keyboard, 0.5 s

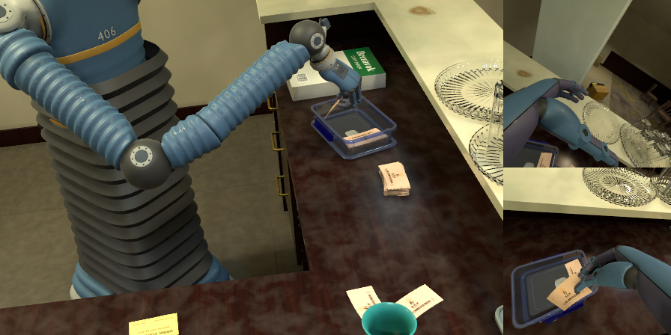R 147 832 1545, -4 86 52, 85 30 -43, 0, tips 15 35 144, 23 49 142, 6 48 142, -11 48 137. L 205 498 1548, 57 34 -74, -76 -13 -64, 116, tips 15 27 139, 23 -111 142, 6 -111 142, -11 -111 137. Camera 1755, -6 55 83, 99 11 0

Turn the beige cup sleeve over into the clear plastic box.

R> d33 f21 w47 i2 e7 j17 ring 0 -1 0
